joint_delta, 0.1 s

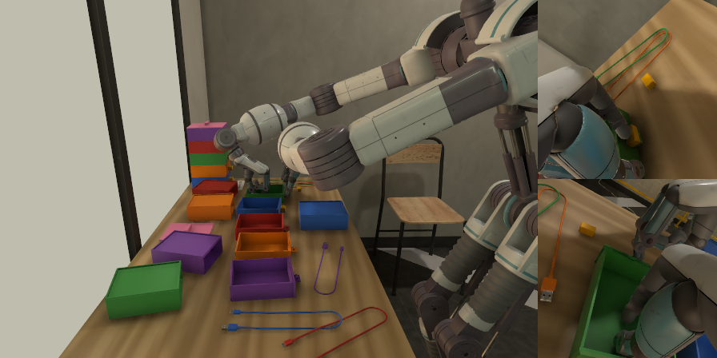R joints 85 42 -82 65 99 -105 -142, 676 -358 23, -1 -1 -100, -97 24 1, 3, tips 21 41 153, 24 75 155, 9 54 93. L joints 84 6 -93 92 50 -48 4, 560 -329 49, 20 -1 -98, -7 100 -2, 17, tips 22 -31 153, 23 -84 154, 8 -54 92. Torso joints 500. Base. Camera 591 970 509, 3 -95 -31, -100 -2 -3

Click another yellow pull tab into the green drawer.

R501498500494500499495501t500500501i500501501m500501500 L497495494487502498495501t500500500i500499500m500500500 T499
